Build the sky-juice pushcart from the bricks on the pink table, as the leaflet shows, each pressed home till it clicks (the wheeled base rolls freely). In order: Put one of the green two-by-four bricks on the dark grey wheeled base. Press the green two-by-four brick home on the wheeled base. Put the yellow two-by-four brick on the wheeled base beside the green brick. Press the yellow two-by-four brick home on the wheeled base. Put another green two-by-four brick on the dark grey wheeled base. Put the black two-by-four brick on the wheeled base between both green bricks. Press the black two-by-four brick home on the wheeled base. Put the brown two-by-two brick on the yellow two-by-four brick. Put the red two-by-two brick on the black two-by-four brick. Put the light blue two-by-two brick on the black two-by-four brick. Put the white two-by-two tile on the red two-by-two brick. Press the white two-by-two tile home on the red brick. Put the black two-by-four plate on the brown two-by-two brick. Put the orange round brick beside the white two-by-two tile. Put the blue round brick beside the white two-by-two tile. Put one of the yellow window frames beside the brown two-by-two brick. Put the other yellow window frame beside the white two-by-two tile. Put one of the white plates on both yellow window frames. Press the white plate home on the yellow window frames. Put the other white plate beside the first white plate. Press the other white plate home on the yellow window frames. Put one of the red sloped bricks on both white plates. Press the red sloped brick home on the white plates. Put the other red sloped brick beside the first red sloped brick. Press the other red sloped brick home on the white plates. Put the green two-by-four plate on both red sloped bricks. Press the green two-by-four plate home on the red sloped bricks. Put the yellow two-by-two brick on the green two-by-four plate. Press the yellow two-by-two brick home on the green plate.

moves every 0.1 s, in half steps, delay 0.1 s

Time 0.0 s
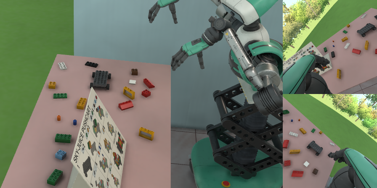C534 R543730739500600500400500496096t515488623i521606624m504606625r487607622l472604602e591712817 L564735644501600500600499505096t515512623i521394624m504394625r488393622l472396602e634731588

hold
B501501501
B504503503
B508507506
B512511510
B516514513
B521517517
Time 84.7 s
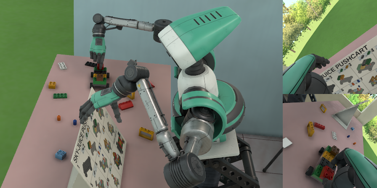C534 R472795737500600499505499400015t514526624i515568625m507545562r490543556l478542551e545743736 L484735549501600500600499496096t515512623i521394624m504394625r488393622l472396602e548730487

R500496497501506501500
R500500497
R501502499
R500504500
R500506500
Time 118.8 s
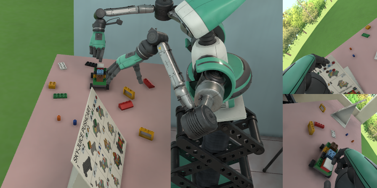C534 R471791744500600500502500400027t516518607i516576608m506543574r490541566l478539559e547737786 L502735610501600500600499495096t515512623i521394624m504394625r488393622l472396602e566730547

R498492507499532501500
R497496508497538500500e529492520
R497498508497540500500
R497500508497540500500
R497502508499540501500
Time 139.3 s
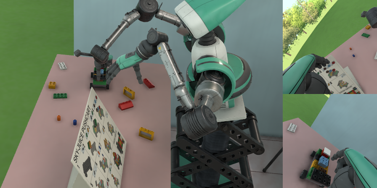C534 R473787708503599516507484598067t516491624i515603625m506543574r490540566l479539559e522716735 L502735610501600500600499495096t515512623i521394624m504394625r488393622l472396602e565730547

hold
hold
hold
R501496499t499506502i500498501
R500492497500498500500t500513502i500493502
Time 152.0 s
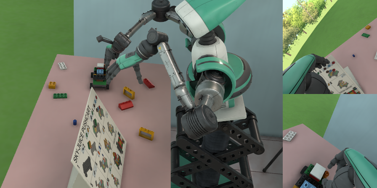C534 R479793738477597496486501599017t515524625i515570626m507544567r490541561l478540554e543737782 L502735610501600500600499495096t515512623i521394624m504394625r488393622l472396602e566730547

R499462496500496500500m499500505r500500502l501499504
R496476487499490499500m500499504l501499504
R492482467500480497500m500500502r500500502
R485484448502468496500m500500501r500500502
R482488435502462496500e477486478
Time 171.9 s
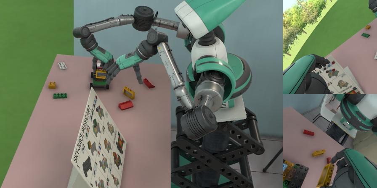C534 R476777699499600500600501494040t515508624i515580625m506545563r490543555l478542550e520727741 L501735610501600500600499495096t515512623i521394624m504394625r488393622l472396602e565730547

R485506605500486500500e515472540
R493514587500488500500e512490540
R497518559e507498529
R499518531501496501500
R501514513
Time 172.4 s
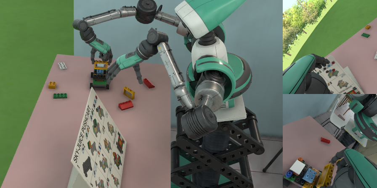C534 R474780718499600499600501502040t515508624i515580625m506545563r490543555l478542550e523724748 L502735610501600500600499495096t515512623i521394624m504394625r488393622l472396602e566730547

R503512506
R501508501
R500504500
hold
hold
hold
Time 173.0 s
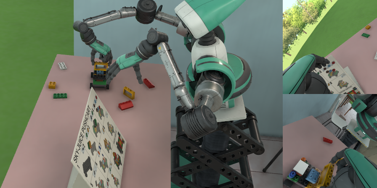C534 R474782719498600500600502503040t515508624i515580625m506545563r490543555l478542550e523725749 L502735610501600500600499495096t515512623i521394624m504394625r488393622l472396602e565730547

R497508497500500497500
R493516495499498496500
R494524497
R499524499
R500520500
R500514500
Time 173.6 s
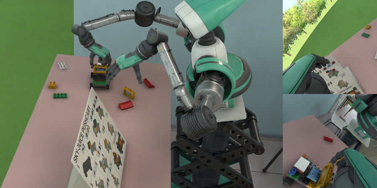C534 R473787718501600499600500504040t515508624i515580625m506545563r490543555l478542550e522728747 L501735610501600500600499495096t515512623i521394624m504394625r488393622l472396602e565730547

hold
hold
hold
hold
R501506501
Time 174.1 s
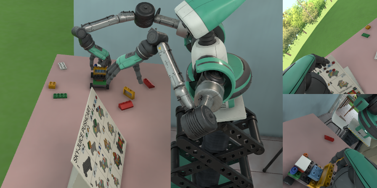C534 R473789718500600499600500504040t515508624i515580625m506545563r490543555l478542550e521729747 L502735610501600500600499495096t515512623i521394624m504394625r488393622l472396602e565730547

R501514501
R501518501
R500514500
hold
R500502500499500501500
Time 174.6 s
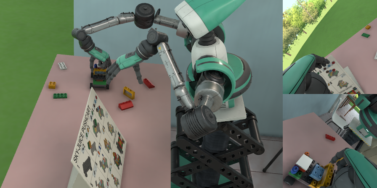C534 R473792718500600499600500504040t515508624i515580625m506545563r490543555l478542550e521730747 L502735610501600500600499495096t515512623i521394624m504394625r488393622l472396602e565730547

Rt499519499
hold
hold
hold
hold
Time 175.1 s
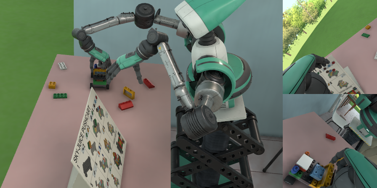C534 R473792718500600499600500504040t515508624i514580625m506545563r490543555l478542550e521730748 L502735610501600500600499495096t515512623i521394624m504394625r488393622l472396602e565730547

hold
R500502500
R500510500t501527497i503474495r500500501l500500501
R501520499t502533495i504469493
R500528500t502534494i504467492
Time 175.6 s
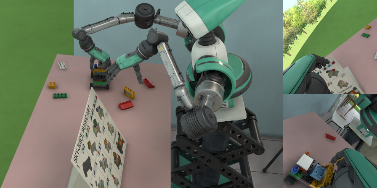C534 R473792718500600499600500503040t514508624i514580625m506545563r490543556l478542551e521731748 L502735610501600500600499495096t515512623i521394624m504394625r488393622l472396602e565730547

R500530500r500500499l501500500e497508494
R500530503t503534494
R500530503
R500530503500500497500
R499524501
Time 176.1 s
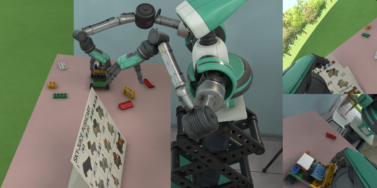C534 R473794718499600499600501504040t514507624i514579625m506545563r490543556l478542551e521731747 L502735610501600500600499495096t515512623i521394624m504394625r488393622l472396602e566730547

R500512503
R500500503
R500498503
hold
R500500500
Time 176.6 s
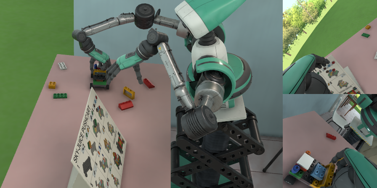C534 R473793718500600499600500504040t514508624i514580625m506545563r490543556l478542551e521731747 L502735610501600500600499495096t515512623i521394624m504394625r488393622l472396602e565730547

hold
hold
hold
R500498500t502526497i504475495
R500496500t500509500i501491500
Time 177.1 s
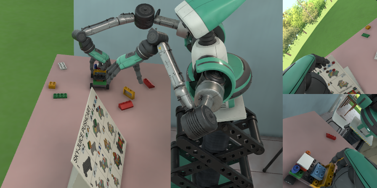C534 R473793718500600499600500504040t514508624i514580625m506545563r490543556l478542551e521731747 L502734610501600500600499495096t515512623i521394624m504394625r488393622l472396602e565730547

Rt500499500i499500500
R500496500t500499500i499501500
Rt500499500i500502500
R500494500t500498500i500502500
R500488500t500496500i500507500m500499502r500499501l500499501
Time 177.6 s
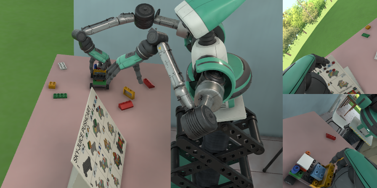C534 R473793718500600499600500504044t515505624i514582625m506545563r490543556l478542551e521731747 L502735610501600500600499495096t515512623i521394624m504394625r488393622l472396602e565730547

R500480500t500493500i500511500m500499505r500499502l500500503
R501470501t500496500i501509500m500500506r500498506l500499504
R501464501t500499500i501504500m500500506r500499504l501497504
R500472500m500500506r500497504l501498505
Rm500499505r500498503
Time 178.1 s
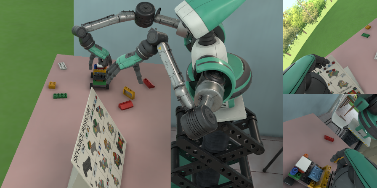C534 R473787718500600499600500504055t515499624i515593625m506544569r490541561l478540555e522728748 L502735610501600500600499495096t515512623i521394624m504394625r488393622l472396602e565730547

Rr500499503
Rl500500502
Rr500501502
hold
hold
Rt500499500i500502500
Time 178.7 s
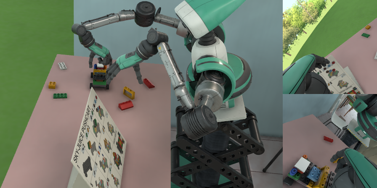C534 R473786718500600499600500504053t514500624i515593625m506543574r490540565l478539560e522728748 L502735610501600500600499495096t515512623i521394624m504394625r488393622l472396602e565730547

Rt500496500i500506500
Rt501491500i501510499
Rt501490499i501509498r500500501
Ri500506499
Rt500497499
hold
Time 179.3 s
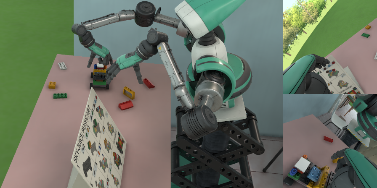C534 R473786718500600499600500504070t515489624i515604624m506543574r490540566l478539560e522728747 L502735610501600500600499495096t515512623i521394624m504394625r488393622l472396602e565730547

hold
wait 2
Li499500500m500507500r500502500
Li497500500m500533494r500520501l501508504
Li495500500m501555473r501552487l503537506
Lm502550457r502562457l507561486
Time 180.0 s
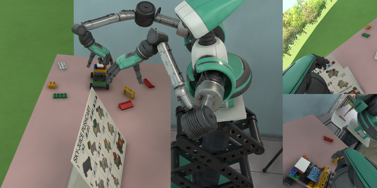C534 R473786718500600499600500504072t515488623i515606623m506543574r490540566l478539560e522728747 L502735610501600500600499495096t515512623i520394624m504406625r488399622l472397603e565730547

Li497500500m502527461r502541447l506553460
Ll504526456
Lm500502493r501501488l500503474
Lm500500495r500500498l500500492
Lr500500498l501500498
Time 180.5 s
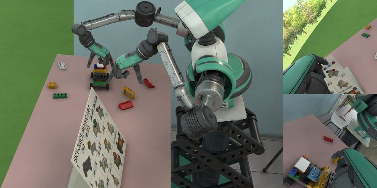C534 R473786718500600499600500504072t515488623i515606623m506543574r490540566l478539560e522728747 L502735610501600500600499495071t515512623i515395624m506457578r490460569l478462565e566730547

Lr500499496l501500496
Lr500500498l500499497
R501498501t500509501i500489502 L501500504t500496501i500507501r500500499l500499498
R501494501500502500500t500515502i500484501 L501504513500504500500t500495501
R501490504500506500500t500514499i500484496 L503512527503508500500t500496501i500505501
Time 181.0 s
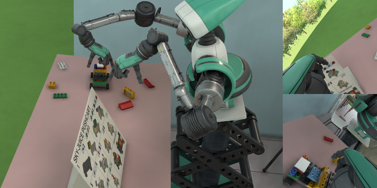C534 R473786718500600499600500504068t515490624i515603624m506543574r490540566l478539560e522728748 L502735610501600500600499495070t515511623i515397624m506456575r490460567l479461560e565730547

R501486510500516500500t500512494i500488489e504490510 L504520543504512499500t500496500
R501486518500524500500t500511486i501488483e506492519 L506526560506514500500t500497500
R499488525500532500500t501511485i501491488e510494526 L508536580506518500500
R499494531500538500500t500504491i501497494e513498532 L507546594507522499500
R497496532500542500500t500505495i500498499 L508552598509524498500
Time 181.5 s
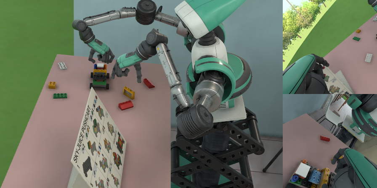C534 R473783722500600499599500485031t516514610i516577608m506543574r490540566l478539560e524726753 L503741625501600504598499482061t515505624i515402625m506456575r490460566l479461560e558730550

R500498533500542500500i500498499r500500499l501500499 L508554595509524498500
R500500533500540500500t500500499i500499500r500501500l501500500 L508556595507522499500
R500498533500540500500t500500499i500498500 L505556595507522499500
R499498531500540500500t501505499i501495499m500500498r500500498l500500499 L505556595509522498500
R499498531500540500500t500502499i500501500m500500501r500499500l500499500e521496538 L507558594509522498500e443514538
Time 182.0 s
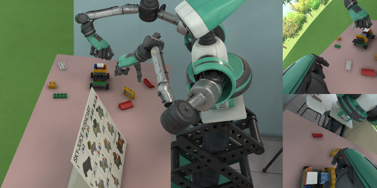C534 R473782730500600499589500454028t516516607i516575608m506543574r490540566l479539560e527727760 L505754647504600509594499465061t515505624i515402625m506456575r490460566l479461560e547732555

R500500533500540500500m500500501l500500501e522492536 L508558592509522498500
R498500534500540500500r500500501l500500501 L507560591507522499500
R498498534500540500500i500501500 L507560591506522497500
R500502533500540500500 L504562591507522496500
R500502533500540500500 L504564591507520496500
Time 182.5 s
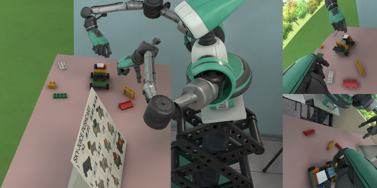C534 R472782738500600499567500426026t516518606i516576608m506543574r490540566l479539560e533726770 L507769671509599513585499447061t515505624i515402625m506456575r490460566l479461560e532737567

R500502533500540500500 L504566588507520496500
R500500533500540500500 L504570585506520497500
R500502533500540500500 L504568575506518497500e472536555
R500502533500540500500 L502562558504514499500
R500504533501540501500e534494531 L500548535504510499500
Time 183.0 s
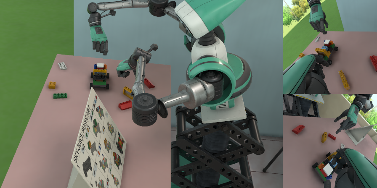C534 R472783746500600500538500407026t516518606i516576608m506543574r490540566l479539560e540727779 L509786693516597516574499433061t515505624i515402625m506456575r490460566l479461560e521747583

R499504531501540501500 L498536518
R499502531500540500500 L498522507
R499502531500540500500 L500512503
R500504533500540500500 L500508500
R500506530500540500500
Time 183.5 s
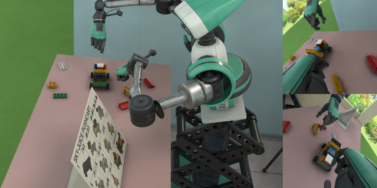C534 R472784754500600500503500400026t516518606i516576608m506543574r490540566l479539560e549727786 L509795698517597517571500429061t515505624i515402625m506456575r490460566l479461560e520752587

R500506530500538500500 L499500499
R500504524500532500500e529496517
R501504518500526500500
R499502511501518501500
R498502507501510501500
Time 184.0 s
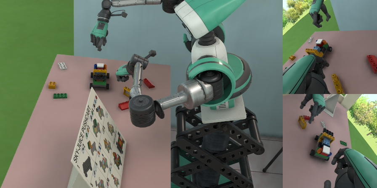C534 R472786761501600500473500404026t516518606i516576608m506543574r490540566l479539560e556727791 L509795698517597517571500429061t515505624i515402625m506456575r490460566l479461560e520752587

hold
hold
hold
L503516500t500494500i500505500
L504534502500502500500
L506546500t500494500i500505500
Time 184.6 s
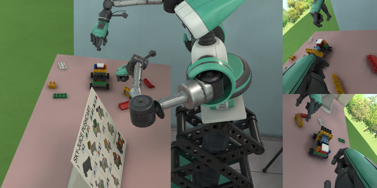C534 R471786762500600500469500405026t516518606i516576608m506543574r490540566l479539560e557728792 L509796698517597517571500429058t515503624i515403626m506456575r490460566l479461560e520752587

L503542500t500494500i500505500
L501536499t500494500i500505500
L500524500t500494500i500505500e503506500
L501514501t500495500i500505500
Lt500495500i500505500
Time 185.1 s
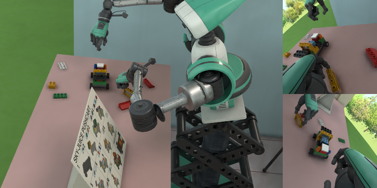C534 R471786762500600500469500405026t516518606i516576608m506543574r490540566l479539560e557728792 L510806698517597517570500429044t515493624i515412625m506456575r490460566l479461560e521757587

R501500501 Lt500495500i500505500
Lt500497500i500503500
Lt500491500i500509500m500500498r500499498l500500498
Lt500484499i501516499m500500497r500500497
Lt501482498i501518498m500500497r500500497l501500497
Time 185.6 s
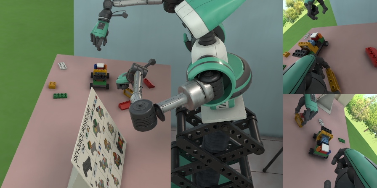C534 R471786762500600500469500405026t516518606i516576608m506543574r490540566l479539560e557728792 L510806699517597517570500429039t515490624i515416625m506456573r490460565l479461559e521757587

L500494500t501482498i501518498m500500497r500500497
L500484500m500500497r500500497l501499497
L499466501500498500500i502518498m500500497r500500497
L496450504500496500500m500500497r500500497l500500498
L485432513500490500500t501482498m500500497r500500497l500500498
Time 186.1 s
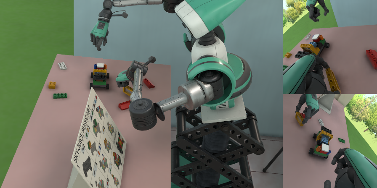C534 R471786762500600500469500405026t516518606i516576608m506543574r490540566l479539560e557728792 L509802699517597517571500430038t515489624i515416625m506456569r490460561l479460555e521756587

L472416523500482500500e477460531
L459412535500472500500m500500497r500499498l500499498e472454550
L448418544500466500500
L442430550500464500500
L438440551501462501500m500499498r500499499l500499499
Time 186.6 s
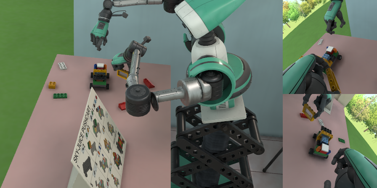C534 R471786762500600500469500405026t516518606i516576608m506543574r490540566l479539560e557728792 L500782707514597520584500446038t515489624i515416625m506456564r490459558l478459552e516747596

L438452551501462501500
L439458552500462503500
L439468552500462503500r499499499l500500499e493470579
L439478552501462501500e499472579
L441492548501462501500
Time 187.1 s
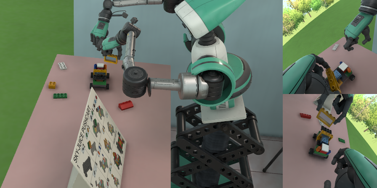C534 R471786762500600500469500405026t516518606i516576608m506543574r490540566l479539560e557728792 L482772721505597524598500479039t515489624i515416625m506455563r490458556l478458551e512738619

L444506545501464501500
L453520537501470501500e508484563
L468528527501480501500e506484543
L481528515500488503500e506492524
L491526505
